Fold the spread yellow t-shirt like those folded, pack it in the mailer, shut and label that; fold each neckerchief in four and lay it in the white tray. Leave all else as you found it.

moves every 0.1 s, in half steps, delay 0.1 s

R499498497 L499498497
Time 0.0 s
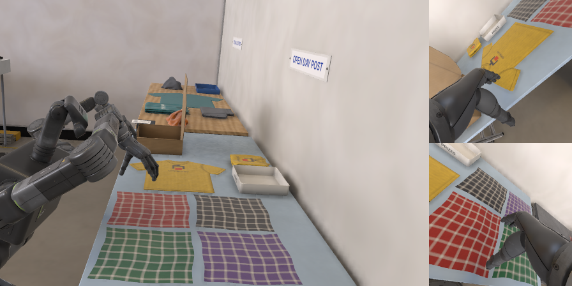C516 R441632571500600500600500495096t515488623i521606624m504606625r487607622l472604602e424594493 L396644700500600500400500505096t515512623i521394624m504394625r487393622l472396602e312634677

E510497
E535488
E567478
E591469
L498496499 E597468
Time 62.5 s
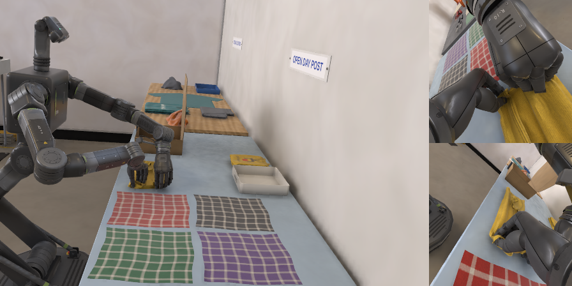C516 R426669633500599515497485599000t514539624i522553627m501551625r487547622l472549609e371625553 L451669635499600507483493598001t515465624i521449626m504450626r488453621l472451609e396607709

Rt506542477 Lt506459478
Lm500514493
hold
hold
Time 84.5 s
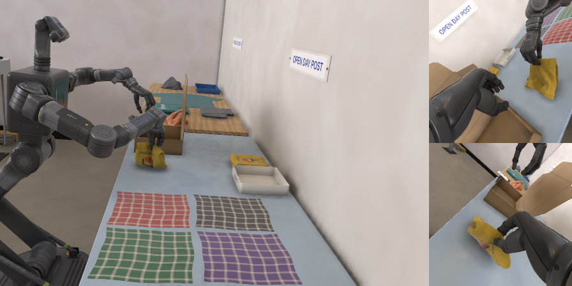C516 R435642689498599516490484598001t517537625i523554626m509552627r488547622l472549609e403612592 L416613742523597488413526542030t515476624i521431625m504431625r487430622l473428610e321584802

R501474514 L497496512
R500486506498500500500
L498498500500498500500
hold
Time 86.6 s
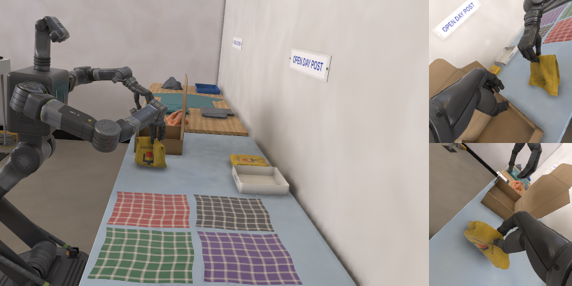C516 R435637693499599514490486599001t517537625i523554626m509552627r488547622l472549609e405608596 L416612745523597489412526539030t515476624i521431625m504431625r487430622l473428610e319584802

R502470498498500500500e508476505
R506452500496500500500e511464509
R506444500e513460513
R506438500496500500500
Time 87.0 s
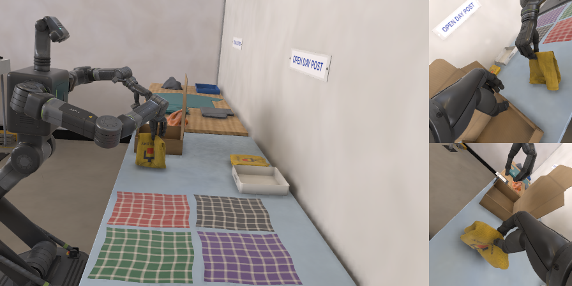C516 R436631693499599512490488599001t517537625i523554626m509552627r488547622l472549609e406604597 L416612745523597489412526540030t515476624i521431625m504431625r487430622l473428610e319584802

R506438498494500500500
R504442498
R504446496
R505446488498500500500
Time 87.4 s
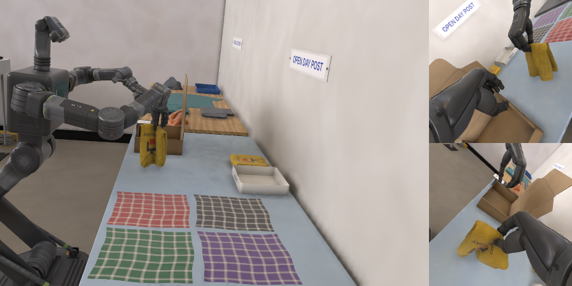C516 R438620693499600509490491599001t517537625i523554626m509552627r488547622l472549609e408597600 L416612745523597489412526539030t515476624i521431625m504431625r487430622l473428610e319584802

R505446482
R506448472
R507450466
R507452458498500500500
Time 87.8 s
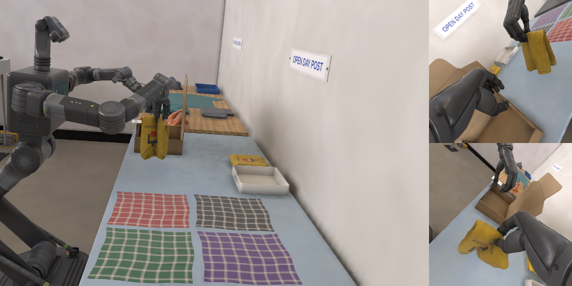C516 R439610690499600508490492599001t517537625i523554626m509552627r488547622l472549609e409591600 L416612745523597489412526539030t515476624i521431625m504431625r487430622l473428610e319584802

R508454452
R508456448
R506458446e494476469
R503468454
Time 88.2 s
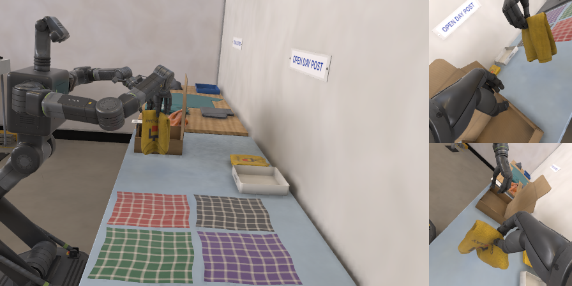C516 R441601681499600507490493599001t517537625i523554626m509552627r488547622l472549609e409587596 L416612745523597489412526540030t515476624i521431625m504431625r487430622l473428610e319584802

R503474466
R499488482
hold
hold
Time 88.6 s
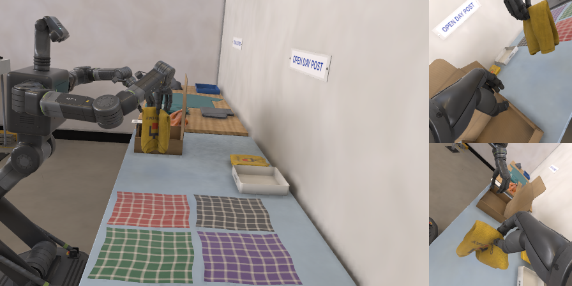C516 R442597675499600507490493599001t517537625i523554626m509552627r488547622l472549609e408584591 L416612745523597489412526540030t515476624i521431625m504431625r487430622l473428610e318584802

R498498498
hold
hold
hold
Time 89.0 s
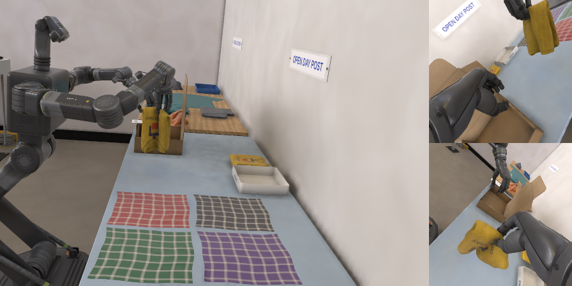C516 R442597675499600507490493599001t517537625i523554626m509552627r488547622l472549609e408584591 L416612745523597489412526539030t515476624i521431625m504431625r487430622l473428610e318584802

hold
hold
hold
hold
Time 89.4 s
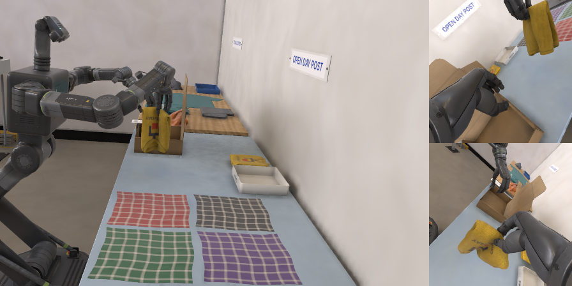C516 R442597675499600507490493599001t517537625i523554626m509552627r488547622l472549609e408584591 L416612745523597489412526539030t515476624i521431625m504431625r487430622l473428610e318584802

hold
hold
hold
hold
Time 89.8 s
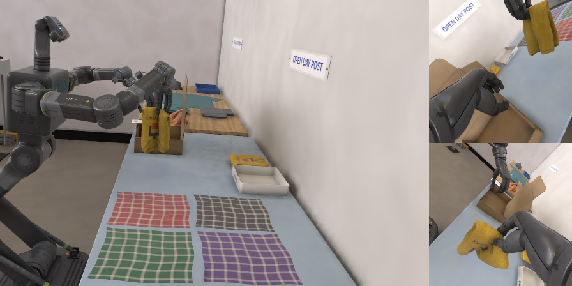C516 R442597675499600507490493599001t517537625i523554626m509552627r488547622l472549609e408584591 L416612745523597489412526540030t515476624i521431625m504431625r487430622l473428610e318584802

hold
hold
hold
hold
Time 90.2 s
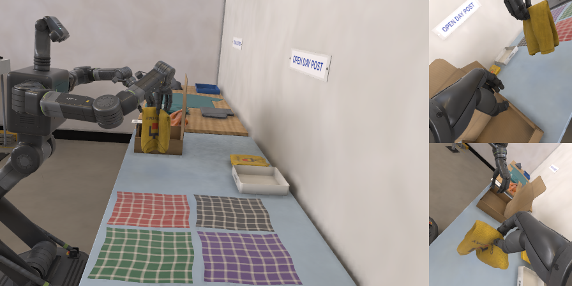C516 R442597675499600507490493599001t517537625i523554626m509552627r488547622l472549609e408584591 L416612745523597489412526540030t515476624i521431625m504431625r487430622l473428610e318584802

hold
hold
R497506490
R496516480
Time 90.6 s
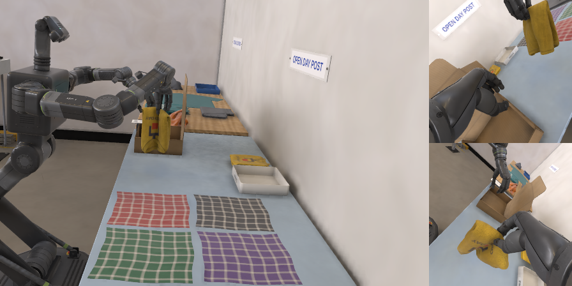C516 R442597675499600507490493599001t517537625i523554626m509552627r488547622l472549609e408584591 L416612745523597489412526540030t515476624i521431625m504431625r487430622l473428610e318584802

R494528469
R494536467
R494540469
R494542475
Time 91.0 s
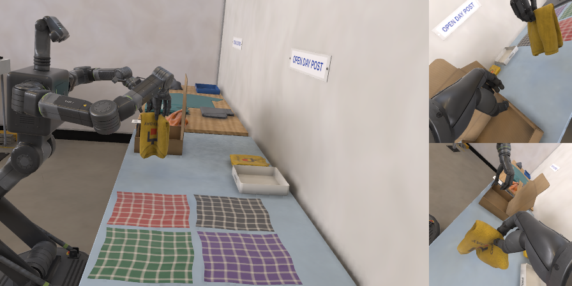C516 R442603670499600507490493599001t517537625i523554626m509552627r488547622l472549609e407588587 L416612745523597489412526540030t515476624i521431625m504431625r487430622l473428610e318584802

R494542479
R493542485498500500500
R493544491496500500500
R492542497494500500500
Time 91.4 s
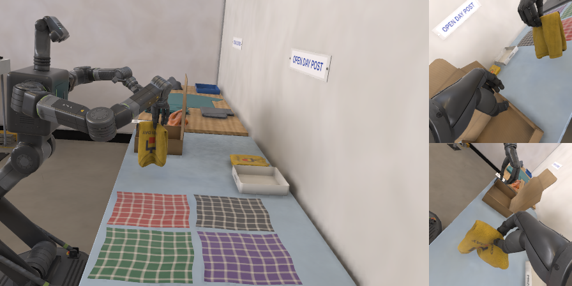C516 R441612666499600507490493599001t516537625i523554626m509552627r488547622l472549609e405594582 L416612745523597489412526540030t515476624i521431625m504431625r487430622l473428610e318584802

R494546502492500497500e498510498
R493546508490500497500
R493546512488500499500
R493544516488500499500
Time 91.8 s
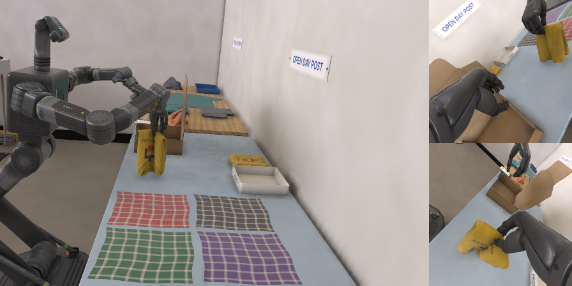C516 R440622667500600501490499600001t516537625i523554626m509552627r488547622l472549609e404596582 L416612745523597489412526539030t515476624i521431625m504431625r487430622l473428610e318584802

R493540518488500499500
R492536521488500499500
R492528525488500499500
R491526533488500499500
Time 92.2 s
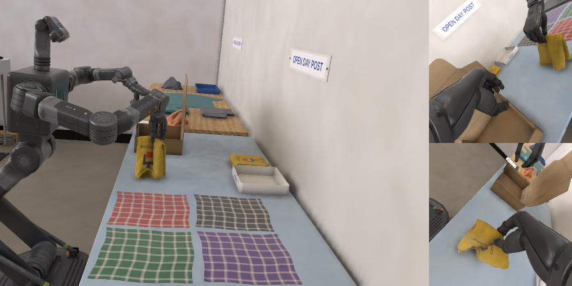C516 R439630671500600492490508599001t516537625i523554626m509552627r488547622l472549609e405598586 L416612745523597489412526539030t515476624i521431625m504431625r487430622l473428610e318584802

R491524539488500497500
R491524543486500497500
R491522545486500499500
R493522546488500499500
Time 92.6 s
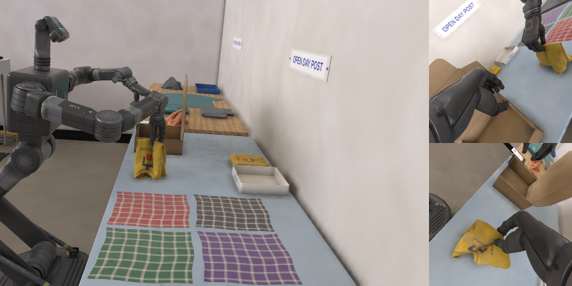C516 R437636679502599483490517598001t516537625i523554626m509552627r488547622l472549609e407598595 L416612745523597489412526539030t515476624i521431625m504431625r487430622l473428610e318584802

R493524546488500499500
R493524544488500497500
R493526542488500497500e504492554
R495528538488500497500
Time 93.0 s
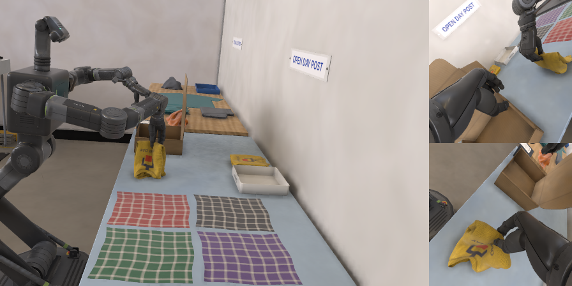C516 R436641688502597474491526596001t516537625i523554626m509552627r488547622l472549609e409598606 L416612745523597489412526539030t515476624i521431625m504431625r487430622l473428610e319584802

R495528536488500499500
R495530536490500499500
R495532536490500499500
R495532536490498497500e494496556
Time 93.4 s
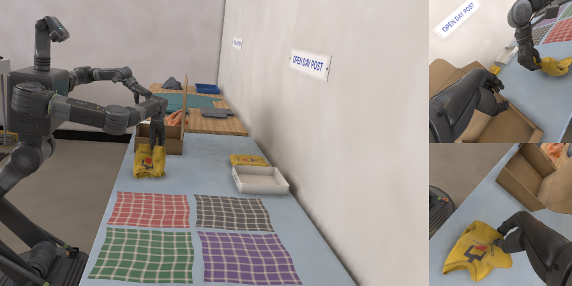C516 R435647696503594467491533594001t516537625i523554626m509552627r488547622l472549609e408597617 L416612745523597489412526539030t515476624i521431625m504431625r487430622l473428610e319584802

R495530534488498497500e494484558
R495530534488500497500e490488559
R495532536490502499500e485500565
R495530538490500499500
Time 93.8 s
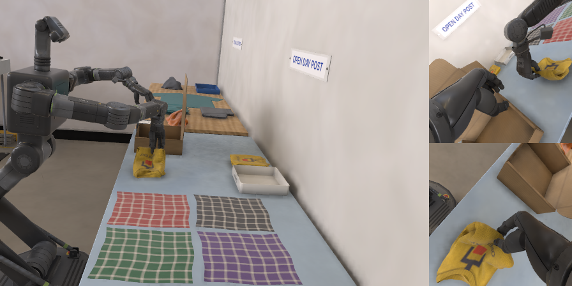C516 R434654703504591459491541591001t516537625i523554626m509552627r488547622l472549609e407596628 L416612745523597489412526539030t515476624i521431625m504431625r487430622l473428610e319584802

R495530538490500499500
R493528538492500497500
R495528536494500498500
R495526534494500498500
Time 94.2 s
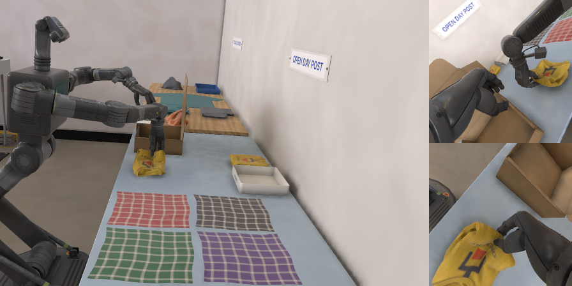C516 R434660710504588453491547588001t516537625i523554626m509552627r488547622l472549609e402598642 L416612745523597489412526539030t515476624i521431625m504431625r487430622l473428610e319584802

R496518524
R495508512498500500500
hold
R498498498 L498496496
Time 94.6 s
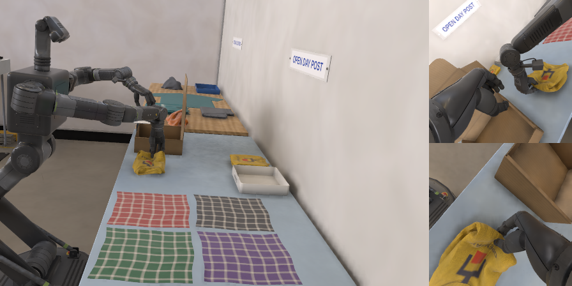C516 R433664715504587451492549587001t516537625i523554626m509552627r488547622l472549609e396599652 L416612745523597489412526539030t515476624i521431625m504431625r487430622l473428610e319584802

hold
hold
hold
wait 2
R498498498504500498500
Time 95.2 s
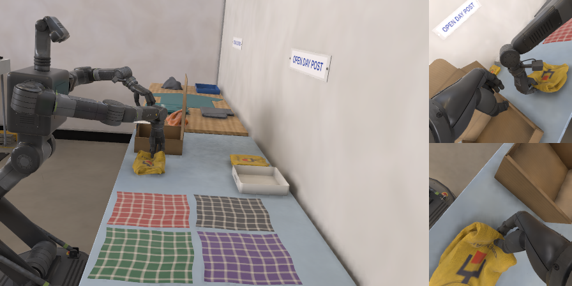C516 R433664715504587451492549587001t516537625i523554626m509552627r488547622l472549609e396599652 L416612745524597489412526540030t515476624i521431625m504431625r487430622l473428610e319584802

R498498498510498499500t503532484i497485493m496491495r499505501l499504501
R498498500518498501500t500508495i498502498m495506498r499518502l498515501
R498498502522500502500t500487499i499517499m498520500r499527502l499523501
R498500504524500502500t500480500i501517499m499517499r500518500l501522499
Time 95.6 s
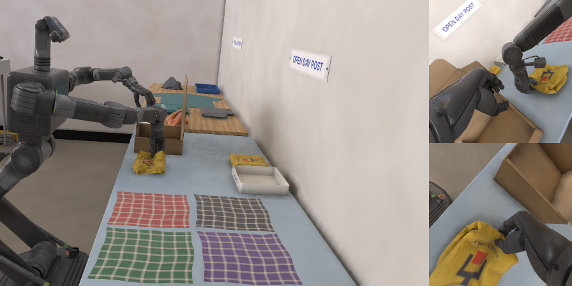C516 R433664715505591459491542590003t515538623i520557625m504556626r486559624l470559611e399600648 L416612745523597489412526539030t515476624i521431625m504431625r487430622l473428610e319584802

R496500504524500502500t500478501i501518500m500516499r501508498l502512498
R496500506526500502500t500490500i500508500m499507499r501504498l502506499
R497500508526500502500t500498500i500502500
R497500508524500502500
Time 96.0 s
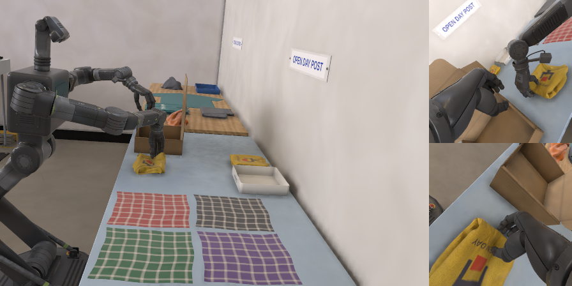C516 R433664718504597475490526596042t515518624i521576625m504575625r487573622l472577609e402604639 L416612745524597489412526540030t515476624i521431625m504431625r487430622l473428610e319584802

R497500510524500504500e504514476
R497498516524500502500e503508482
R499498520524500502500e501504488
R496498528524500502500e498510496
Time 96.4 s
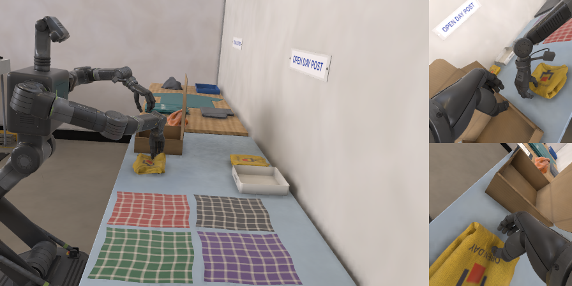C516 R433665721502600490490510599041t515519624i521575625m504575625r487575622l473577610e403607633 L416612745523597489412526540030t515476624i521431625m504431625r487430622l473428610e319584802

R496498530522500502500
R494496526520500501500
R497488520518502501500e498506498
R495480514514504501500e505492492
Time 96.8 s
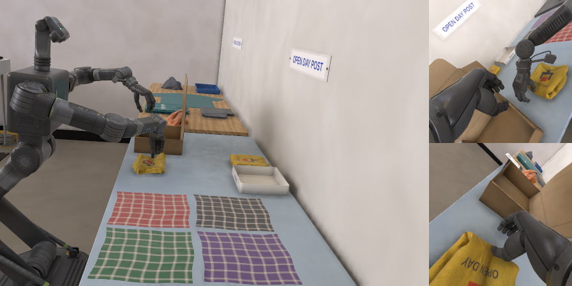C516 R432665727500600505490495599041t515519624i521575625m504575625r487575622l473577610e402610632 L416612745523597489412526539030t515476624i521431625m504431625r487430622l473428610e319584802

R495468510510504501500e507484492
R494462506508504501500e507486488
R494460504508504501500e507488486
R494464498e507486486
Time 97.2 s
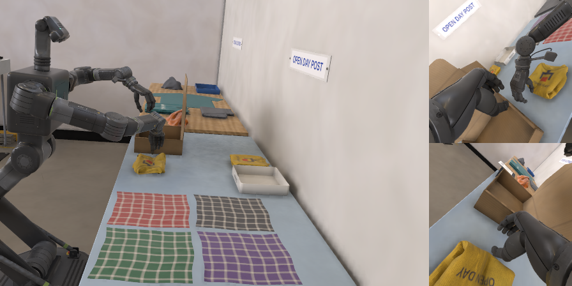C516 R431659730500599512493488599041t515519624i521575625m504575625r487575622l473577610e403608630 L416612745524597489412526539030t515476624i521431625m504431625r487430622l473428610e319584802

R492468493502502500500
R493468489
R495470486500502500500
R495470482
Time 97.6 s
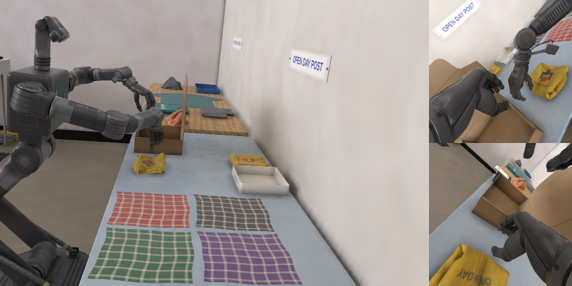C516 R430653729500599514494486599041t515519624i521575625m504575625r487575622l473577610e405605627 L416612745523597489412526540030t515476624i521431625m504431625r487430622l473428610e319584802

R494470477500502500500
R494470471500502500500
R494472469
R496478472500502500500
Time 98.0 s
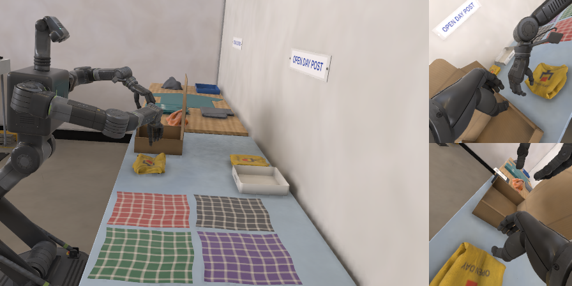C516 R429647724500599513496487599041t515519624i521575625m504575625r487575622l473577610e407602622 L416612745523597489412526540030t515476624i521431625m504431625r487430622l473428610e319584802

R496484480
R497490488
hold
hold
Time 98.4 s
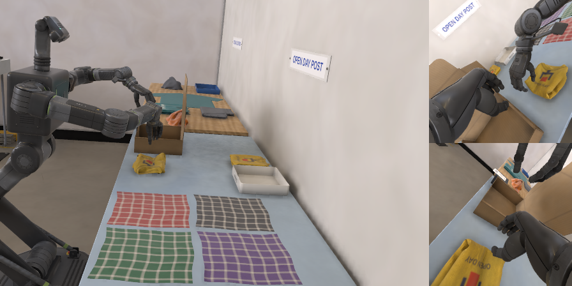C516 R429645721500599513496487599041t515519624i521575625m504575625r487575622l473577610e408601617 L416612745523597489412526540030t515476624i521431625m504431625r487430622l473428610e319584802

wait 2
L498498496
R498498496 L498498494 B500502500
R499498492 L499498492
R499498490 L499498492 B500504500
R499498490 L499498490 B500504500
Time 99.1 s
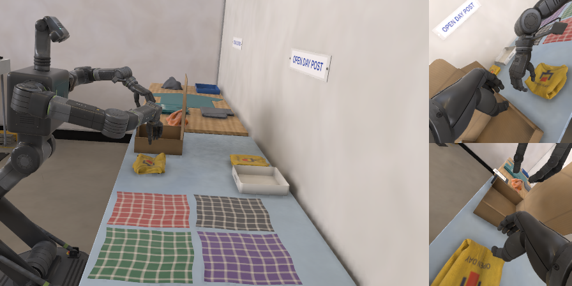C516 R429645721500599513496487599041t515519624i521575625m504575625r487575622l473577610e408601617 L416612745523597489412526540030t515476624i521431625m504431625r487430622l473428610e319584803

R499498488 L499496486 B500505500
R499498488 L499496486 B500505500
R499498484 L497496482 B500507500
R499498482 L497498482 B501507500
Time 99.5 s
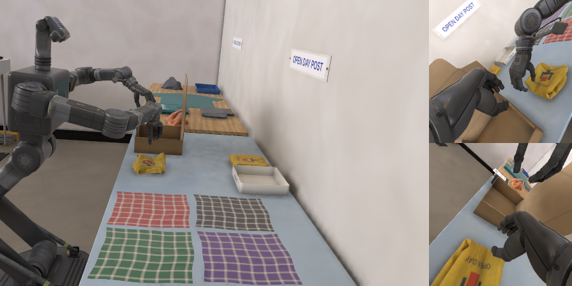C516 R429645721500599513496487599041t515519624i521575625m504575625r487575622l473577610e408601617 L416612745523597489412526539030t515476624i521431625m504431625r487430622l473428610e320584805

R499498482e501494484 L499498482 B501508500
R499498482 L501498482 B500509501
R500498478 L500498478 B500510500
R498496478 L498498478 B500510500
